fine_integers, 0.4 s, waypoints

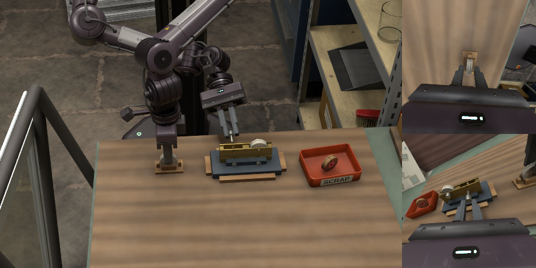R 515 209 70, 87 28 -40, 16 -94 -31, 13. L 606 61 71, 0 0 -100, -98 -17 0, 25. Base. Camera 1589 257 1127, -71 -8 -70, -11 99 -1
51536,20948,6979,-23660,422,-14712,1348,60569,6138,7123,24076,-20180,14,2468,0,0,0

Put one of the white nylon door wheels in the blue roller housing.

51511,20935,7002,-23659,415,-14722,17,60570,6167,6765,24079,-20194,43,0,1,-2,-2
